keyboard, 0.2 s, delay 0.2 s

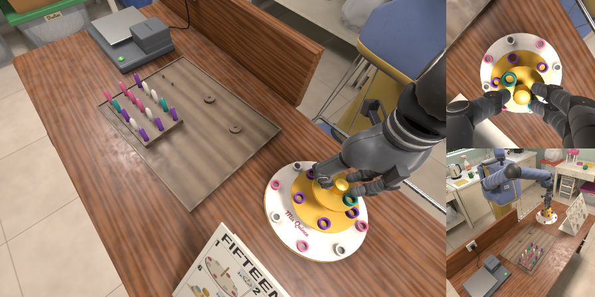R 235 417 163, 0 100 1, 100 0 -5, 30, tips 0 -27 177, 15 26 178, -15 26 178. Camera 594, 0 86 50, 100 0 0

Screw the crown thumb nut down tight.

> d1 s1 q21
